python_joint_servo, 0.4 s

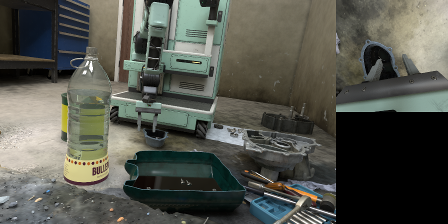R joints -25 58 1 140 4 -28 0, 503 17 76, 16 6 -99, 39 -92 1, 56. Torso joints 40. Camera 1475 327 390, -95 -22 -22, -24 96 11
arm.servo_j([-0.444, 1.011, 0.017, 2.441, 0.065, -0.482, -0.005])
arm.gripper.move(0.056)
torso.move(0.040)

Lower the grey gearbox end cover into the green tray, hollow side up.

arm.servo_j([-0.427, 1.129, 0.023, 2.386, 0.048, -0.553, -0.005])
